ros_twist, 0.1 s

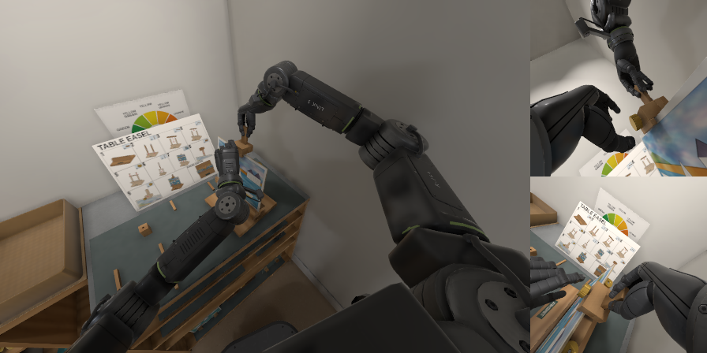R 625 -148 341, -9 18 -98, 91 42 -1, 4, tips 12 30 104, 19 45 105, 2 49 105, -11 41 103, -23 43 92. L 584 -84 311, 92 -8 -37, -36 15 -92, 29, tips 13 -10 104, 12 -68 105, 5 -37 62, -8 -34 55, -18 -33 50. Base. Head -20 45. Camera 131 -30 649, 66 -25 -71, -35 -94 0

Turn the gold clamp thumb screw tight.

right_twist: {linear: {x: 0.000, y: 0.000, z: 0.000}, angular: {x: 0.00, y: 0.00, z: 0.00}}
right_gripper: {position: 0.000}
right_thumb: {thumb_x: 0.000, thumb_y: 0.000, thumb_z: 0.000}
right_index: {index_x: 0.000, index_y: 0.000, index_z: 0.000}
right_middle: {middle_x: 0.000, middle_y: 0.000, middle_z: 0.000}
right_ring: {ring_x: 0.000, ring_y: 0.000, ring_z: 0.000}
right_little: {little_x: 0.000, little_y: 0.000, little_z: 0.000}
left_twist: {linear: {x: 0.035, y: -0.019, z: -0.014}, angular: {x: -0.04, y: 0.01, z: 0.04}}
left_gripper: {position: 0.029}
left_thumb: {thumb_x: 0.000, thumb_y: 0.000, thumb_z: 0.000}
left_index: {index_x: 0.000, index_y: 0.000, index_z: 0.000}
left_middle: {middle_x: 0.000, middle_y: 0.000, middle_z: 0.000}
left_ring: {ring_x: 0.000, ring_y: 0.000, ring_z: 0.000}
left_little: {little_x: 0.000, little_y: 0.000, little_z: 0.000}
cmd_vel: {linear: {x: 0.000, y: 0.000}, angular: {z: 0.00}}
head: {pan: 0.00, tilt: 0.00}
